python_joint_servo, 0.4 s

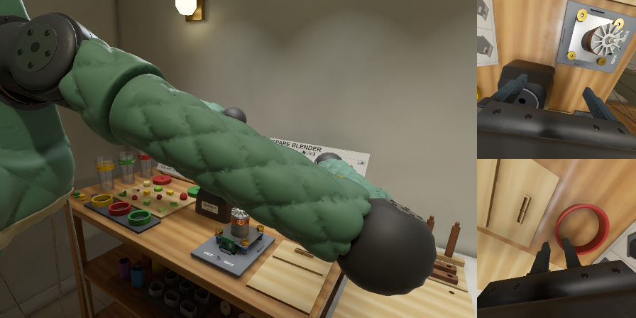R joints -23 67 14 105 -114 86 73, 530 -710 65, 0 0 -100, 90 43 0, 26. L joints 82 -11 -97 88 -98 84 -10, 554 -397 180, 0 0 -100, -94 34 0, 110. Torso joints 863. Base. Camera -314 -654 524, 93 25 -28, 27 -96 3
right.servo_j([-0.394, 1.169, 0.242, 1.837, -1.983, 1.496, 1.281])
right.gripper.move(0.026)
left.servo_j([1.427, -0.184, -1.699, 1.532, -1.714, 1.458, -0.181])
left.gripper.move(0.110)
torso.move(0.863)
base.move(0.000, 0.000, 0.000)

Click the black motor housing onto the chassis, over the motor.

right.servo_j([-0.395, 1.169, 0.243, 1.836, -1.983, 1.495, 1.280])
left.servo_j([1.466, -0.124, -1.722, 1.506, -1.675, 1.420, -1.083])
